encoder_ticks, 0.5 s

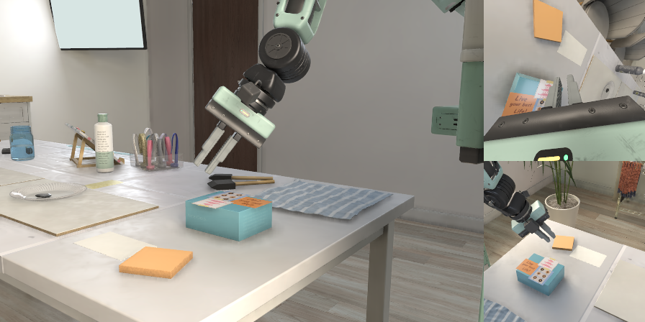R joints -36 37 24 126 27 -21 56, 509 322 134, 31 52 -80, 45 66 60, 12. Torso joints 657. Camera -137 757 270, 77 -61 -17, -62 -78 0
1634,2468,2318,3487,2356,1814,2680,12,657

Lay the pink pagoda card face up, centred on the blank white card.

1538,2555,2339,3537,2518,1484,2827,12,657
